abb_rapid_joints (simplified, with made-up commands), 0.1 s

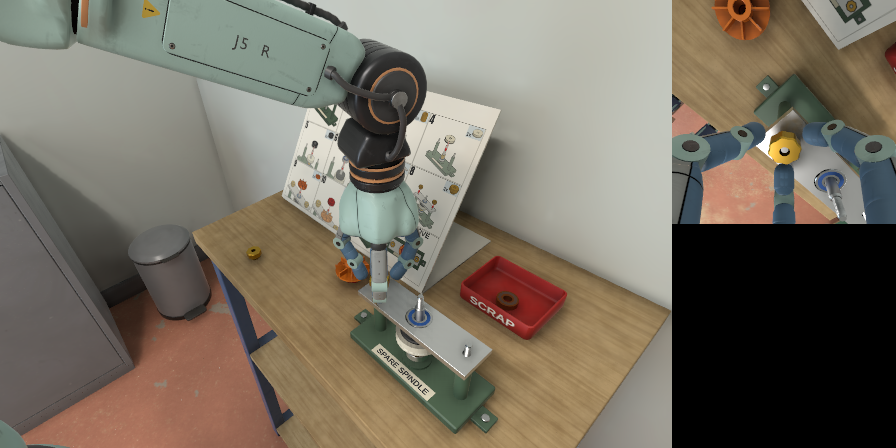R joints 17 11 96 4 63 55, 442 -129 115, -1 1 -100, 29 -96 -1, 36, tips 0 -26 147, 22 13 147, -23 13 147. Torso joints 173. Base. Camera 183 -404 486, 47 65 -59, 77 -63 -9
MoveAbsJ [16.7,11.2,95.7,3.7,63.0,55.1], v10, fine, tool0;
g_MoveTo 36.3;
Set_thumb [0.0,-26.1,146.9];
Set_index [22.3,13.4,146.7];
Set_middle [-22.8,13.3,146.5];
Set_torso [172.6];
Set_base [0.0,0.0,0.0];

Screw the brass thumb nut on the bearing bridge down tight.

MoveAbsJ [16.6,11.3,95.6,3.4,63.1,25.8], v20, fine, tool0;
Set_thumb [0.0,-26.1,147.0];
Set_index [22.4,13.4,146.8];
Set_middle [-23.2,13.5,146.9];
Set_base [0.0,-0.1,0.0];
